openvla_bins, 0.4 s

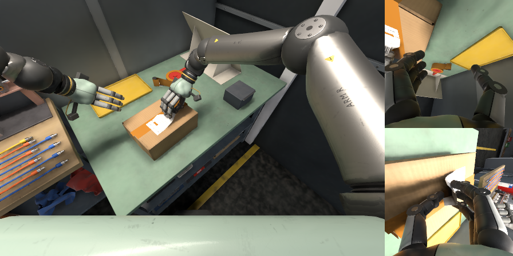R -95 -67 636, -51 80 30, -51 0 -86, 20, tips 0 -19 146, 23 12 146, 0 19 146, -23 9 146. L -329 -106 592, 25 10 96, -94 -24 26, 92, tips 0 56 145, 23 -54 146, 0 -54 146, -23 -54 147. Base. Head 0 55. Camera 619, 0 -57 -82

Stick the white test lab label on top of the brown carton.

136 121 132 128 128 128 34 128 129 128 128 128 128 128 128 128 128 128 128 128 128 128 128 128 128 188 128 128 128 128 128 128 128 128 128 128 128 128 128 128 128 128 128
